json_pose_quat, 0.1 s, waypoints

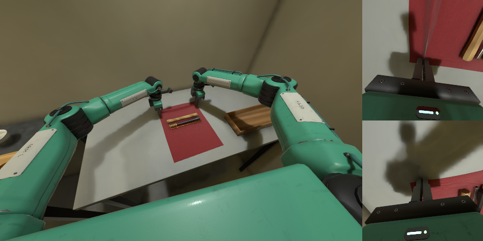R 727 -264 13, 0 1 -100, -100 -9 0, 3. L 693 2 14, 1 0 -100, -100 -9 -1, 4. Base. Head -13 50. Camera 130 -18 584, 63 -14 -77, -22 -98 0
{"right": {"position": [0.727, -0.264, 0.013], "rotation": [0.002, -0.740, 0.673, 0.005], "gripper": 0.003}, "left": {"position": [0.693, 0.002, 0.014], "rotation": [0.003, -0.739, 0.674, 0.000], "gripper": 0.004}, "base": [0.000, 0.000, 0.000], "head": [-0.224, 0.871]}

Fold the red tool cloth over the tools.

{"right": {"position": [0.720, -0.264, 0.007], "rotation": [-0.001, -0.740, 0.673, 0.007], "gripper": 0.000}, "left": {"position": [0.688, 0.001, 0.010], "rotation": [0.001, -0.738, 0.675, -0.001], "gripper": 0.000}, "base": [0.000, -0.001, -0.001], "head": [-0.230, 0.871]}
